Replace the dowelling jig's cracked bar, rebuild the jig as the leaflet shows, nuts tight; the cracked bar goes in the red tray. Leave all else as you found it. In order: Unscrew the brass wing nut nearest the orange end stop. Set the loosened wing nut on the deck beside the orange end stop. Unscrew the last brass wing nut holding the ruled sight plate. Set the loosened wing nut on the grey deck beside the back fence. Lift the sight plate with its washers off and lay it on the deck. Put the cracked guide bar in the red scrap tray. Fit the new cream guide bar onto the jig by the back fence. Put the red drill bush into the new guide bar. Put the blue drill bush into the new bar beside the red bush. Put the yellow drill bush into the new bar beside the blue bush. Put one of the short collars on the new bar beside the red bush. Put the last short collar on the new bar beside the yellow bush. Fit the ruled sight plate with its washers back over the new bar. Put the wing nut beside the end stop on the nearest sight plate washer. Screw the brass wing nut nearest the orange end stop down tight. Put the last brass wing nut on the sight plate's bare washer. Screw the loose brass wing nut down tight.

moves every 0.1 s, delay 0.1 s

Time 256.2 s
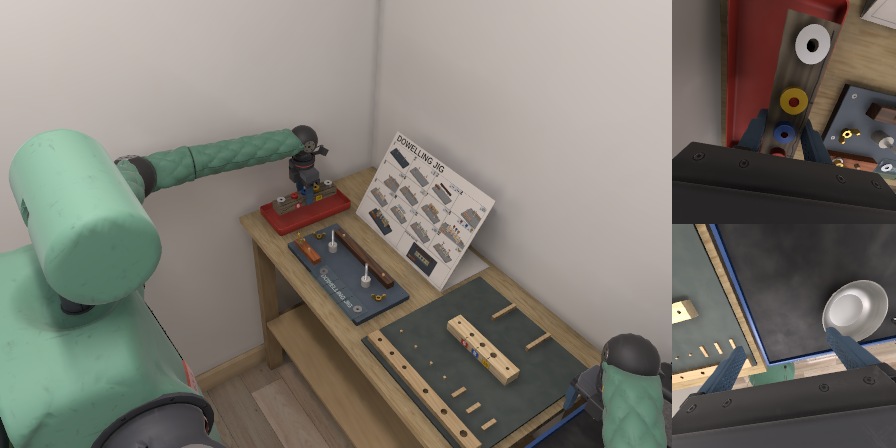C540 R625754402500600500553500415110e579710283 L477785618500600500555500416044e371714549

hold
hold
hold
L500504506
L500512514
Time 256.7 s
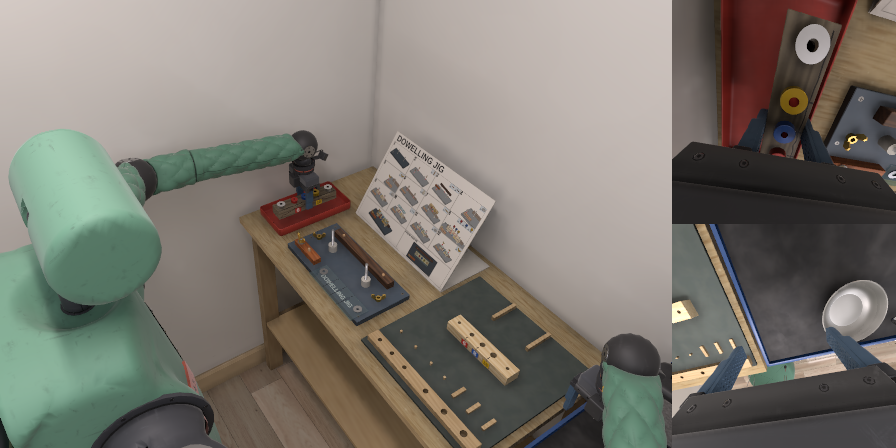C540 R625754402500600500553500415110e579710283 L477788618500600500554500416044e371715549

L501517517
L500516516
L500513509
L499510502
L499504498
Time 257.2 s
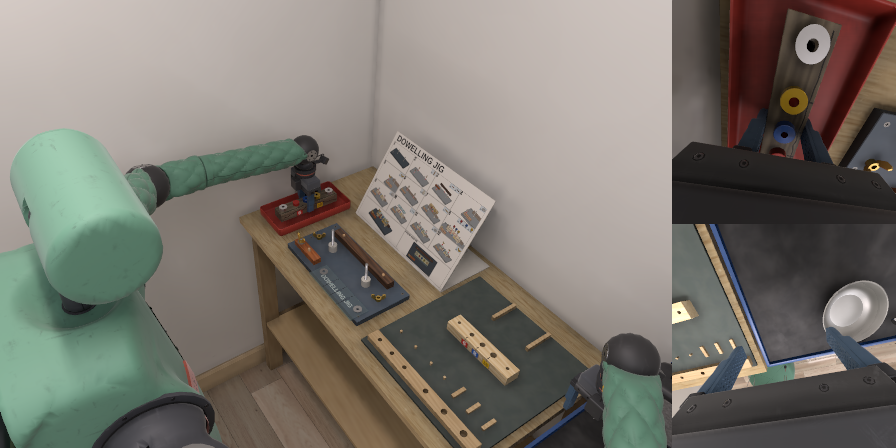C540 R625754402500600500553500415110e579710283 L477798626500600500554500416044e379720548

L499500498500500500515
hold
L500498499
hold
hold
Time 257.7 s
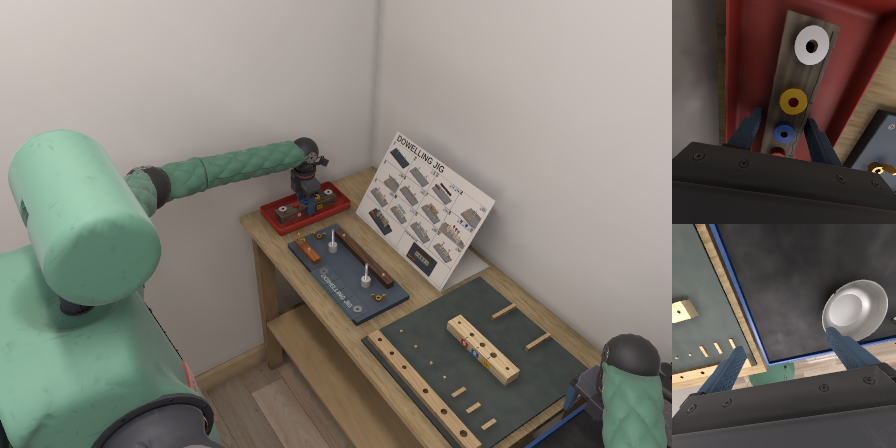C540 R625754402500600500553500415110e579710283 L477799626500600500554500416059e379721548

hold
hold
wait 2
L499484498
L500469499
L499457499e501485506
